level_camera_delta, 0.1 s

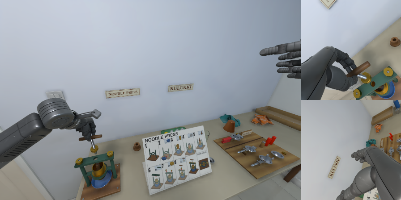R 306 0 264, -43 21 88, 90 15 41, 96, tips 15 -12 123, 21 106 124, 4 106 125, -13 107 122, -28 104 102. L -287 351 366, 0 100 1, 19 1 -98, 12, tips 15 -34 124, 24 -62 125, 6 -61 125, -10 -43 56, -22 -42 50. Base. Camera 695, 0 40 92, 100 0 0

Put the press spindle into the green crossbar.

R500500500500500500500t500500500 L501507487499499500488t502484494i499508498m499509496r500500500l500500500 B500500500
